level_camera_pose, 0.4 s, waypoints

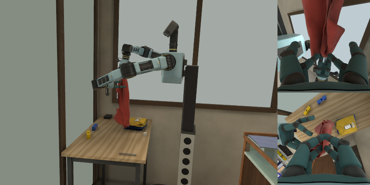R -124 149 1749, -14 99 2, 55 6 83, 0, tips 18 -2 131, 19 7 133, -19 7 132, -19 -9 133. L -154 210 1700, 65 3 76, -76 0 65, 112, tips 19 71 129, 19 -70 129, -19 -18 131, -19 18 131. Base. Camera 1450, 1 16 99, 100 -4 0
R469537687486599502555506583000t500500500i500500500m500500500r500500500 L462553675565503576424500565112t500500500i500500500m500500500r500500500 B500500500

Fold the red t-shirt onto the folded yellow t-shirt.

Rt500526482i500460468m500461470r500542468 L465553679565503576424500565112i500500499
